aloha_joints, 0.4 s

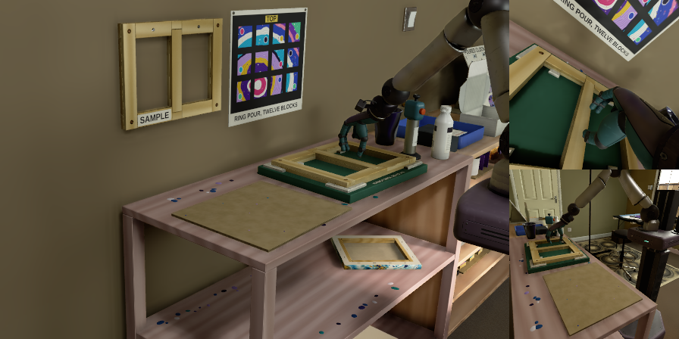R joints 44 44 20 92 -13 6 -6, 613 -260 76, 8 -2 -100, 96 -26 8, 42, tips 15 18 124, 23 76 125, 6 76 125, -10 40 66, -21 39 60. Torso joints 773. Base. Camera -258 1336 584, 58 -75 -31, -78 -62 3
[0.765, 0.764, 0.348, 1.608, -0.231, 0.101, -0.106, 0.44, 0.015, 0.018, 0.124, 0.023, 0.076, 0.125, 0.006, 0.076, 0.125, -0.010, 0.040, 0.066, -0.021, 0.039, 0.060, 0.773, 0.000, 0.000, 0.000]

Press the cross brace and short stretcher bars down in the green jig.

[0.858, 0.737, 0.385, 1.770, -0.247, -0.005, -0.147, 0.44, 0.015, 0.018, 0.124, 0.023, 0.076, 0.125, 0.006, 0.076, 0.126, -0.010, 0.040, 0.065, -0.021, 0.039, 0.060, 0.773, 0.000, 0.000, 0.000]
